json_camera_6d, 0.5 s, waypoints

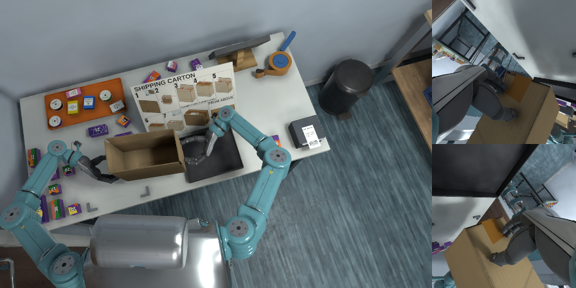R -121 28 1301, -98 21 -5, 19 96 23, 53, tips 15 12 125, 21 80 125, 4 80 125. L -391 85 1286, 98 -20 6, -19 -96 -22, 52, tips 15 -13 125, 22 -80 126, 4 -81 126. Base. Camera 2226, -1 -30 -96
{"right": {"position": [-0.121, 0.028, 1.301], "rotation": [-0.095, -0.212, 0.973, 0.191, 0.955, 0.227], "gripper": 0.053, "thumb": [0.015, 0.012, 0.125], "index": [0.021, 0.080, 0.125], "middle": [0.004, 0.080, 0.125]}, "left": {"position": [-0.391, 0.085, 1.286], "rotation": [-0.102, -0.206, 0.973, -0.186, -0.957, -0.222], "gripper": 0.052, "thumb": [0.015, -0.013, 0.125], "index": [0.022, -0.080, 0.126], "middle": [0.004, -0.081, 0.126]}, "base": [0.000, 0.000, 0.000]}

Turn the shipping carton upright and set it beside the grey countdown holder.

{"right": {"position": [-0.127, 0.029, 1.299], "rotation": [-0.100, -0.211, 0.972, 0.187, 0.956, 0.226], "gripper": 0.054, "thumb": [0.016, 0.012, 0.125], "index": [0.021, 0.080, 0.125], "middle": [0.004, 0.083, 0.126]}, "left": {"position": [-0.385, 0.083, 1.285], "rotation": [-0.098, -0.208, 0.973, -0.190, -0.956, -0.223], "gripper": 0.055, "thumb": [0.015, -0.012, 0.125], "index": [0.022, -0.081, 0.126], "middle": [0.004, -0.084, 0.127]}, "base": [-0.002, 0.030, -0.003]}
